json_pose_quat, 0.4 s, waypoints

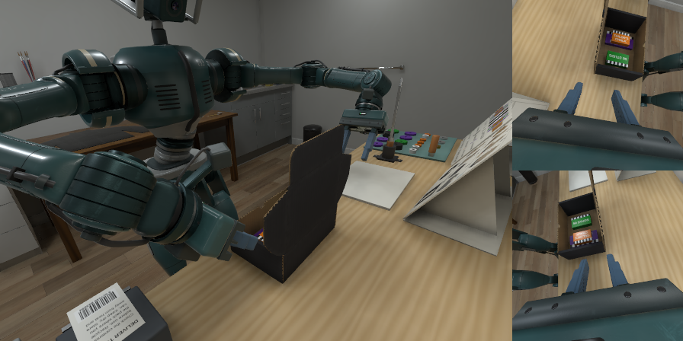R 534 -200 975, -3 71 -70, 100 2 -2, 34. L 530 227 979, 3 -61 -79, -100 -1 -3, 54. Base. Camera 773 -396 1224, -64 65 -41, 73 68 -5
{"right": {"position": [0.534, -0.200, 0.975], "rotation": [0.280, -0.647, -0.659, -0.263], "gripper": 0.034}, "left": {"position": [0.530, 0.227, 0.979], "rotation": [0.214, 0.671, -0.669, 0.239], "gripper": 0.054}, "base": [0.000, 0.000, 0.000]}

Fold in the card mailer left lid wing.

{"right": {"position": [0.552, -0.139, 0.975], "rotation": [0.277, -0.646, -0.659, -0.268]}, "left": {"position": [0.592, 0.191, 1.021], "rotation": [0.120, 0.687, -0.692, 0.185]}}
